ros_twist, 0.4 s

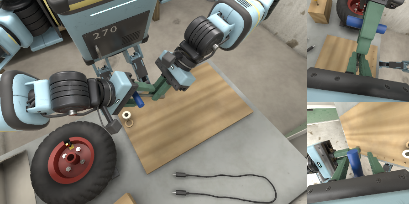R 426 -52 192, 0 75 -66, -1 -66 -75, 50. L 427 -19 171, 0 -67 -74, -100 0 0, 9. Base. Camera 675 -144 620, -44 21 -87, 48 87 -3

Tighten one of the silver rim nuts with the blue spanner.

right_twist: {linear: {x: 0.001, y: 0.001, z: -0.002}, angular: {x: 0.00, y: 0.00, z: 0.00}}
right_gripper: {position: 0.010}
left_twist: {linear: {x: 0.000, y: 0.000, z: 0.000}, angular: {x: 0.00, y: 0.00, z: 0.00}}
left_gripper: {position: 0.000}
cmd_vel: {linear: {x: 0.000, y: 0.000}, angular: {z: 0.000}}
